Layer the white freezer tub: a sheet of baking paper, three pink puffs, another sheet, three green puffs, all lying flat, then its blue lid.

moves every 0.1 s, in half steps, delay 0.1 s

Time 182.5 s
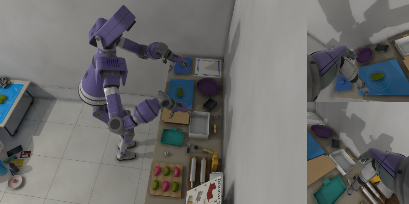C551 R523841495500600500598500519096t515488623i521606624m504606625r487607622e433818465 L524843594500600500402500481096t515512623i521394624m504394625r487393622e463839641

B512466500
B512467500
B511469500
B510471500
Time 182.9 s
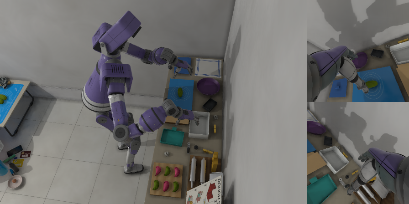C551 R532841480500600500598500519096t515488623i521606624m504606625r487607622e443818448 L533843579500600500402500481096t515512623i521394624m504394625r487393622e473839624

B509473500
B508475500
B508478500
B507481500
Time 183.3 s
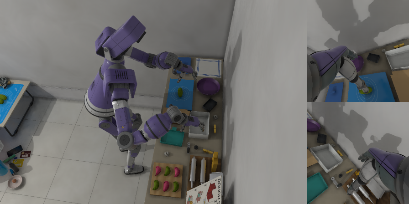C551 R537841470500600500598500519096t515488623i521606624m504606625r487607622e449818438 L538843569500600500402500481096t515512623i521394624m504394625r487393622e479839614

B506484500
B505487500
B503490500
B502493500
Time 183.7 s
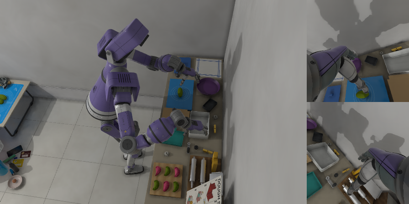C551 R541841464500600500598500519096t515488623i521606624m504606625r487607622e452818433 L542843563500600500402500481096t515512623i521394624m504394625r487393622e482839608

B501496500
hold
hold
hold
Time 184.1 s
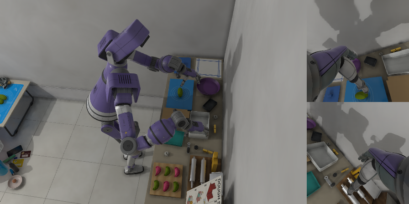C551 R541841464500600500598500519096t515488623i521606624m504606625r487607622e453818432 L542843562500600500402500481096t515512623i521394624m504394625r487393622e483839607

Li499500500m500504500
Li498500500m500524497r500516501
Li496500500m501550480r500543492
Li495500500m502554456r502561465
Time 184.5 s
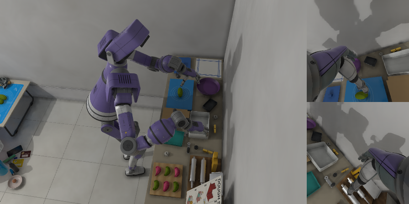C551 R541841464500600500598500519096t515488623i521606624m504606625r487607622e453818432 L542843562500600500402500481088t515512623i519395624m504423620r487415622e483839607

Lm502532457r503546448
Lm501511475
hold
Lm500501495r500501494
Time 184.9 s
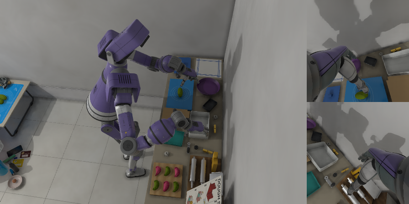C551 R541841464500600500598500519096t515488623i521606624m504606625r487607622e453818432 L542843562500600500402500481071t515512623i515396624m506456578r490460570e483839607

Lt500499501i500502501r500499496
R490496500 L489508495501500496500t500493501i500507501r500499497e496504509
R478492497 L474520490505500489500t500488502i500512501e486514515
R454482495 L451538482511500480500t500486501i500512500e470532515
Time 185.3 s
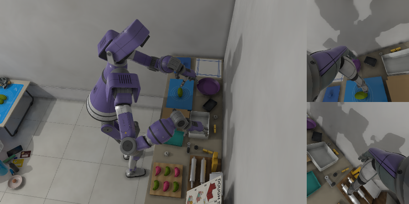C551 R539841463500600500598500519096t515488623i521606624m504606625r487607622e451820432 L540845561504600502402504481061t515506624i515405626m506456574r490460566e481840609

R432472494 L427556470513502472500i500511500e453546516
R420470491 L410568464514502466500i500511500e445552514
R422470492 L408568464517502463500t500496499i500511500e447546508
R438476493 L406574461517502463500t500491500i500511500e443546499
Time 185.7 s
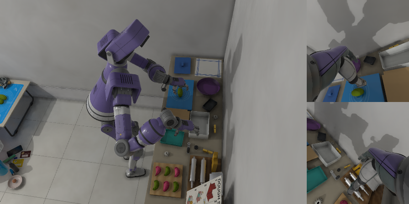C551 R523834462501600500598499519096t515488623i521606624m504606625r487607622e442828435 L523858555528595513406530484043t515496625i515419626m506456574r490460566e470850612

R460484495 L408574462515502462500t500489500i500512500e419558485
R480492497 L410574462517502463500t500490500i500510500e389568474
L406574461517502463500t500491500e370564469
L417570468516502467500t500490500e379546473
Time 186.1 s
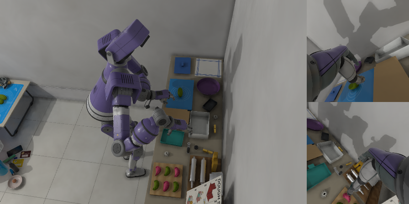C551 R518832461501600500598499519096t515488623i521606624m504606625r487607622e439830436 L504873547554581523418557490024t515483625i515432626m506456574r490460566e448863607

L434566474513502470500t500493500
L459556484509500481500t500497499i500506499r500500499
L481544491t500499500i500501500r500500499
L495526497500500500500t500498500i500501500
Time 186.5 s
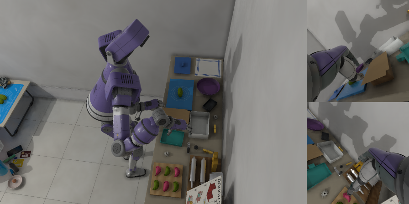C551 R518832461500600500598500519096t515488623i521606624m504606625r487607622e440830436 L494885543565571528427568495016t515477624i516435625m506456574r490460566e437867604

Lt500493499i500504499m500500499
Lt500497500i500499500m500500501r500500501
Li499498500m500500501
hold
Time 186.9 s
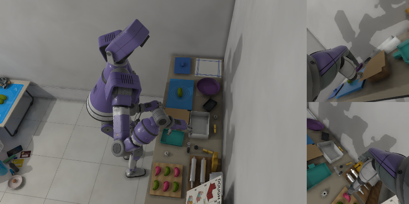C551 R518832461500600500598500519096t515488623i521606624m504606625r487607622e440830436 L494886543565571527427568495012t515473624i516435625m506456574r490460566e436867604

L502512500
L502526500i500499500
L500538500e479504495
L502544500e477504494
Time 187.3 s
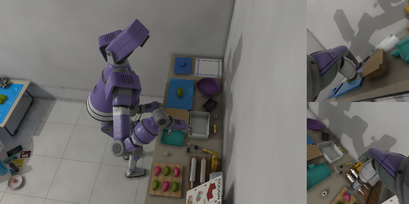C551 R518832461500600500598500519096t515488623i521606624m504606625r487607622e440830436 L494891543565571527427568495013t515473624i515434625m506456575r490460566e434867603

L509534498
L519516496
L523506497
L523502497
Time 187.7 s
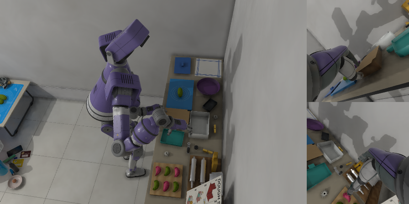C551 R518832461500600500598500519096t515488623i521606624m504606625r487607622e440830436 L497896542565571527427568495013t515473625i515434625m506456575r490460566e434868602

L515500497
hold
hold
L498498500t500498500i500501500
L496496499t500494500i500504500
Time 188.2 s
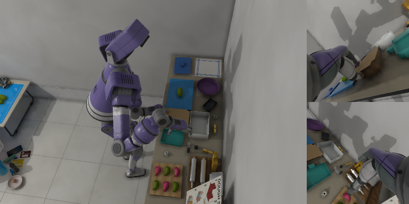C551 R518832461500600500598500519096t515488623i521606624m504606625r487607622e440830436 L499896542565571527427568495013t515473625i515433625m506456575r490460566e435867601

L492496498i500504500
L492498498t500495500i500505500
L494498499t499495500i500505500
L494496499t500495500i501505500
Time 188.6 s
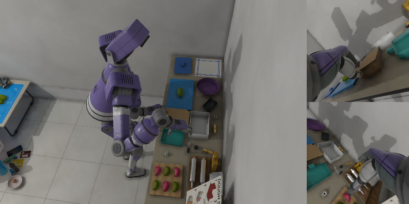C551 R518832461500600500598500519096t515488623i521606624m504606625r487607622e440830436 L498895542565571527427568495004t515467625i515438625m506456575r490460566e434868601

Lt500495500i501505500
Lt500495500i500505500
Lt500495500i500505500
L500498500t500495500i501505500
